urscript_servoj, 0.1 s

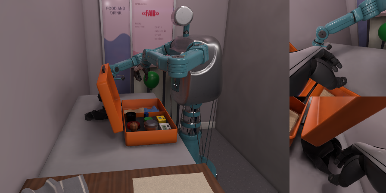R joints 77 13 -80 62 74 -42 -11, 619 16 866, 10 6 -99, 56 82 10, 30, tips 15 24 124, 21 70 125, 4 69 125. L joints 89 55 -82 134 79 -51 49, 366 66 1012, -27 -32 -91, -76 64 0, 27, tips 15 -26 124, 21 -68 126, 4 -68 125. Torso joints 292. Base. Camera 543 1402 1340, -13 -94 -31, -99 14 0
servoj([1.3380, 0.2189, -1.3948, 1.0792, 1.2870, -0.7329, -0.1834]) # right
rq_move(175) # right
set_thumb([0.015, 0.024, 0.124]) # right
set_index([0.021, 0.070, 0.125]) # right
set_middle([0.004, 0.069, 0.125]) # right
servoj([1.5620, 0.9660, -1.4369, 2.3388, 1.3819, -0.8865, 0.8583]) # left
rq_move(184) # left
set_thumb([0.015, -0.026, 0.124]) # left
set_index([0.021, -0.068, 0.126]) # left
set_middle([0.004, -0.068, 0.125]) # left
set_torso([0.292])
set_base([0.000, 0.000, 0.0000])

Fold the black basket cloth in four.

servoj([1.3311, 0.2067, -1.3944, 1.0586, 1.2886, -0.7249, -0.1955]) # right
set_index([0.022, 0.070, 0.125]) # right
set_middle([0.004, 0.068, 0.125]) # right
rq_move(185) # left
